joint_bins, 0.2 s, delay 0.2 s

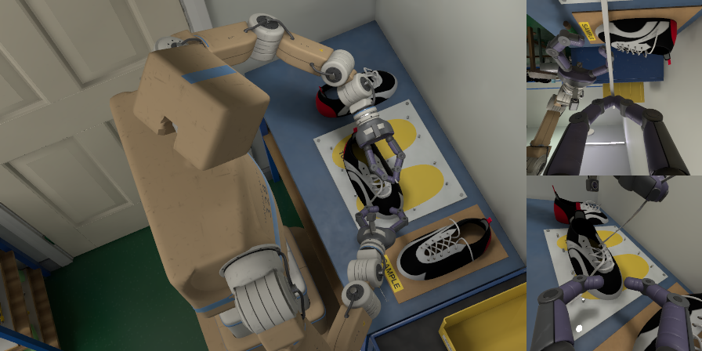R joints 8 31 -49 100 -10 -14 103, 387 -61 100, 57 69 -44, 81 -54 21, 26, tips 0 -22 130, 0 21 130. L joints 55 24 -79 73 -29 28 -49, 418 -31 202, 0 -95 -31, 100 0 0, 0, tips 0 5 146, 0 -5 147. Torso joints 620. Base. Camera 51 -580 1660, 5 43 -90, 92 -37 -12

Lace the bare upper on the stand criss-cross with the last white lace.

129 135 112 132 151 143 61 49 128 129 128 128 128 128 129 142 131 139 125 131 131 0 128 128 128 128 128 128 128 128 128 128
